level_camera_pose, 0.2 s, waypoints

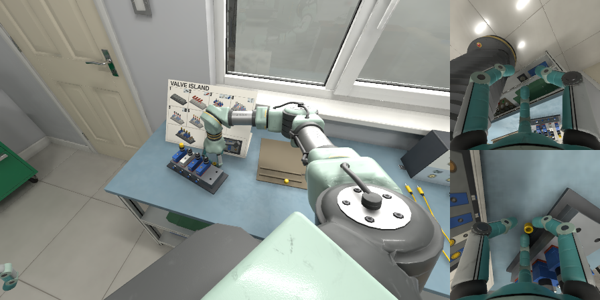R -40 602 512, 0 100 0, -59 0 -81, 30, tips 0 -23 146, 20 11 146, -20 11 147. L -453 434 31, 0 100 -1, -93 0 37, 41, tips 0 28 146, 25 -14 147, -25 -15 147. Base. Head -38 46. Camera 1393, 0 72 70, 100 0 0
R490651378500600500441500419030t500500500i500500500m500500500 L387608258500600499407500537041t500500500i500500500m500500500 B500500500 E500500

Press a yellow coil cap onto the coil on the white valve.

R490652378500600500441500419030i499500500 L387608258499600499407499537042m499500500
